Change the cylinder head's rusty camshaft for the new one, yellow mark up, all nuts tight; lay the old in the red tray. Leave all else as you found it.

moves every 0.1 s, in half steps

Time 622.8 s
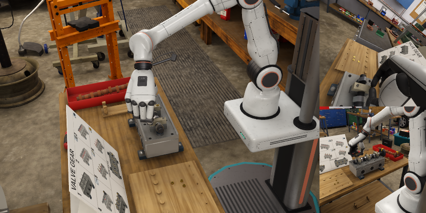C534 R476702526501600500484500401000t524553654i526578657m509562602r486557590l470556581e570600575

R504498504500578504500i500495498m500500496r500501497
R504498502500572504500t501505498m500500496l500501497
R504498502500560504500t501506498i501494497r499501497
R504500502500552504500i501494496m500500497r499501497l500500498
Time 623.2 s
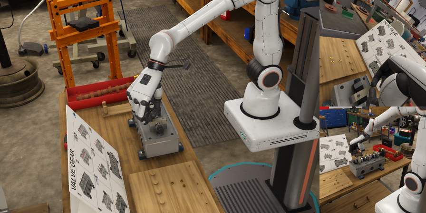C534 R476702526501600500435500424000t524553655i526578657m509562597r486558587l470557578e585597577

R504500500502546504500t502507497i502492496l500500498
R504500500502542502500t502508497m500501497r500501498l500501498
R504500500500538502500i502491495r500502498l500501498
R504500500500536502500t501509496m500501497r500502497l501501498
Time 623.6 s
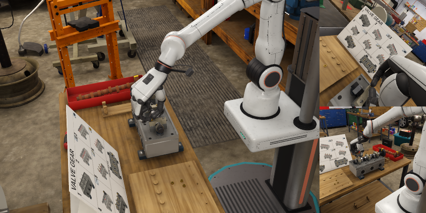C534 R476702527501600499414500449000t524553655i527578657m509563594r486559584l469558576e592597578

R504500500502534502500
R504500500502534500500t502510495i502489494m500500497r500501498l501500498
R504500500502534500500
R504500500502536500500m500501498r500501498l500501498
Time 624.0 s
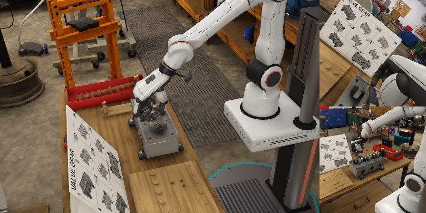C534 R477702527501600499404500474000t524554655i527578657m509563591r486561581l470558574e594597579

R504500500502538500500
R504500498502544500500
R504500498502552502500
R504500498502560502500
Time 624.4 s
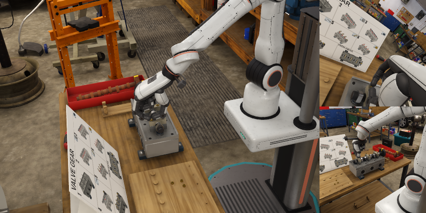C534 R477702527500600499400501508000t525554655i527578657m509564590r486561580l469560573e592597578

R506500498502568500500
R506500496502578500500
R506500496502584500500
R506502496502584498500
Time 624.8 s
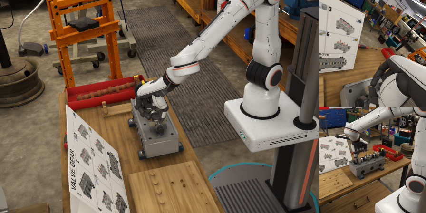C534 R478702527499600499420500561000t525554655i527578657m509564590r486561580l469560572e583598571

R506502494502586498500
R504502494502590498500
R504502494502594498500
R502502494500596498500
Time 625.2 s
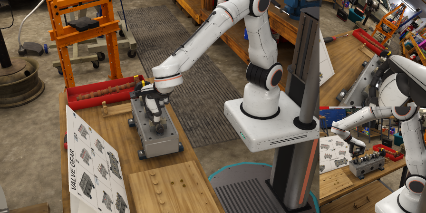C534 R478702526499600500477500597000t525554655i527579657m509564590r486561580l469560572e567604557

R502502496500598498500
R500502496500600498500
R500502496498602498500
R500500498498602498500
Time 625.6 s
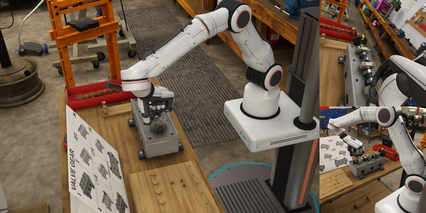C534 R478702525499600500551500586000t525554655i527578657m509564590r486561580l469560572e550613550

R498500498498602498500
R498500498498602498500
R498500498498598500500
R498500500496592500500
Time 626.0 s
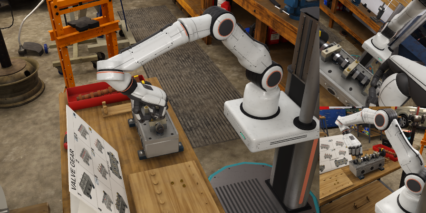C534 R478702525500600501596500527000t525554655i527578657m509564590r486561580l469560572e539620554

R500500502496590500500
R500500502496582500500
R500500502496550500500
hold
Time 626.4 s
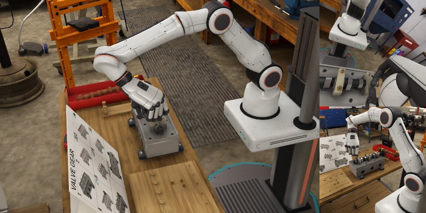C534 R477702525500600500596500472000t525553654i527578657m509564590r486561580l469560572e539617561

R502500502498502502500
hold
hold
R502500502498490500500t501508497i501492496m500500499
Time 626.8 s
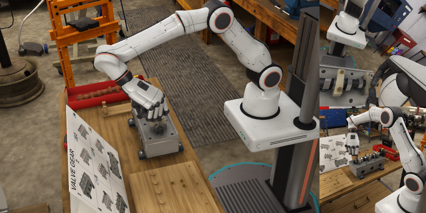C534 R477702525500600500596500471000t525553655i527578657m509564590r486561580l469560572e540617561

R502500502498478500500t500503499i500497499m500500499
R504500502500450500500t500499500i500501500m500500501
R504500502500424500500t500498500m500500501
R504500500502410500500t500497500i500503500
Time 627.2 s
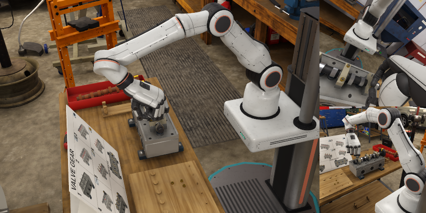C534 R478702525500600498600500506000t525553655i527579657m509564590r486561580l469560572e539619557

R504500500502402500500t500497500i500503500
R504500502504398500500i500504500
R504498504504396500500r500500501l500500501
R504498502504392500500i499503500m500498505r500499502l501497503
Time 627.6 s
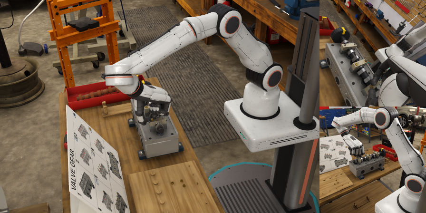C534 R478702525501600498568501573002t525550655i527583657m509564590r486561580l469560573e546616551

R504498502502392502500i499501500m500498510r500495505l500498504
R504496504502394502500m500498511r500497509l501497508
R502496506502394502500i499500500m499500508
R500496504502398502500m499500505r500500505l501499505
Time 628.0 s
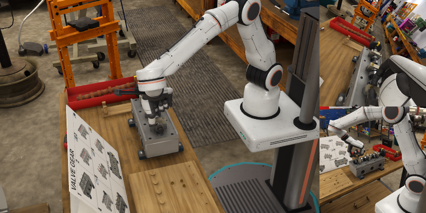C534 R479703526501600499494501600002t525550655i526584657m509562601r486557589l469556580e562606555

R502494504500402502500r500500503l500500502
R502494504500406502500m500500502r500500503l500500502
R500494504500410504500m500500502r500500503l500500502
R498496504498412504500
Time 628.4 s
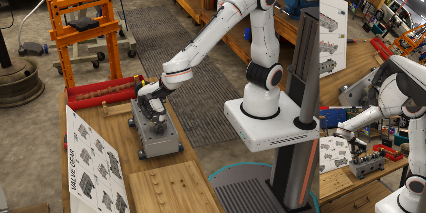C534 R478702527502600500430501571002t525550655i525585657m509562604r486557593l469556583e578599567

R498494502498412502500l501500501
R498494502498418502500i501497499
R498494502498428502500
R498496504498434502500i500499499
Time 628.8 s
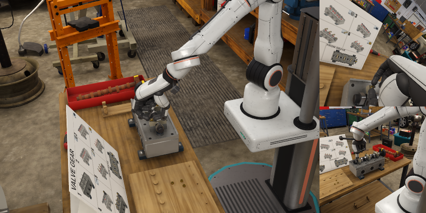C534 R477702527502600501401502517001t525550655i526584657m509561605r486557593l470556584e590597577

R498496502496444502500
R500496502496452502500
R500496502498458502500
R498498502498462502500
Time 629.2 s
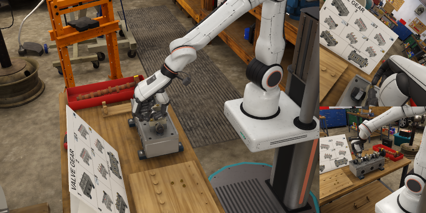C534 R477702527501600501402501478001t525550655i526584656m509561605r486557593l470556584e593597579

R498498502498466502500
R500498502498466502500
R500496500498464500500
R498496500498464500500
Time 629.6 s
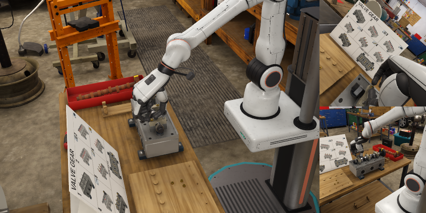C534 R477702527500600501412501453001t525550655i526584656m509562605r486557593l470556584e593597579

R498498500498462500500
R500498500498460500500
R498498500498456500500
R498498502498448498500
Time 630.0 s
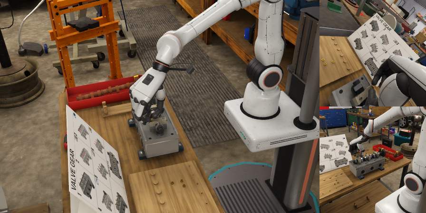C534 R477702526499600501430500429001t525550655i526584656m509562605r486557593l470556584e588597578

R498498500498444498500
R500498500498436498500
R500500500498426498500
R498500500498418498500
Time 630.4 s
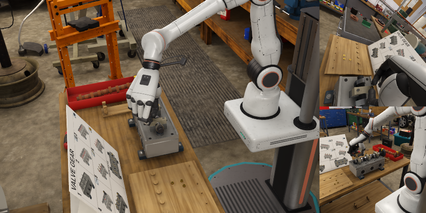C534 R476702526498600501472500404001t525550655i526584656m509562605r486557593l470556584e576599576

R500500498498412498500
R502500498500408496500
R502500500500404496500
R500500500500426496500
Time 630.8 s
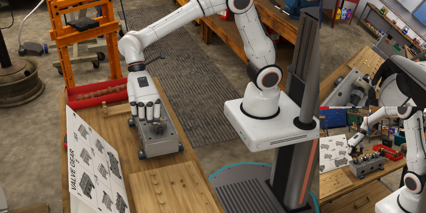C534 R477702525497600499540500408001t525550655i525584656m509562605r486557593l470556584e556605572

R500500500500464496500
R502500500502492496500i501500500m499500500
hold
hold
